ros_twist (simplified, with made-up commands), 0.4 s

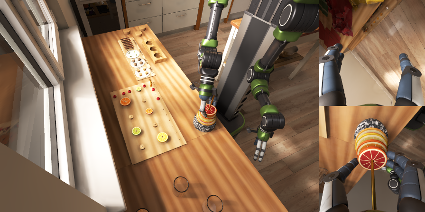R 489 227 964, -12 30 -95, -93 -38 0, 63, tips 0 -39 146, 12 41 147, -12 41 147. L 289 478 717, 31 34 -89, -76 -47 -45, 126, tips 0 75 145, 12 -74 147, -12 -74 147. Base. Camera 959 524 1640, -33 -52 -79, -84 54 0

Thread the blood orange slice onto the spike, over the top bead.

right_twist: {linear: {x: 0.010, y: -0.023, z: 0.046}, angular: {x: 0.00, y: 0.00, z: 0.00}}
right_gripper: {position: 0.073}
right_thumb: {thumb_x: 0.000, thumb_y: -0.018, thumb_z: 0.000}
right_index: {index_x: 0.000, index_y: 0.019, index_z: 0.000}
right_middle: {middle_x: 0.000, middle_y: 0.017, middle_z: 0.000}
left_twist: {linear: {x: 0.000, y: 0.000, z: 0.000}, angular: {x: 0.00, y: 0.00, z: 0.00}}
left_gripper: {position: 0.126}
left_thumb: {thumb_x: 0.000, thumb_y: 0.000, thumb_z: 0.000}
left_index: {index_x: 0.000, index_y: 0.000, index_z: 0.000}
left_middle: {middle_x: 0.000, middle_y: 0.000, middle_z: 0.000}
cmd_vel: {linear: {x: 0.000, y: 0.000}, angular: {z: 0.000}}
